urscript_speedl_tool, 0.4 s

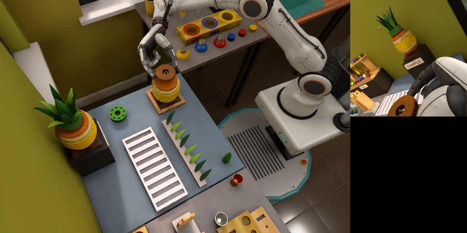R -17 796 643, 46 30 -83, -88 1 -48, 45, tips 21 22 177, 21 112 178, 9 64 89, -14 61 79, -31 59 72. Base. Camera 982, 3 88 48, 100 -4 0

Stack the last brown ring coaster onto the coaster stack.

speedl(in_tool([-0.059, 0.000, 0.017, 0.00, -0.04, 0.00]), a=5)
rq_move(200)
set_thumb([0.000, 0.000, 0.000])
set_index([0.000, 0.000, 0.000])
set_middle([0.000, 0.000, 0.000])
set_ring([0.000, 0.000, 0.000])
set_little([0.000, 0.000, 0.000])
set_base([0.000, 0.000, 0.000])
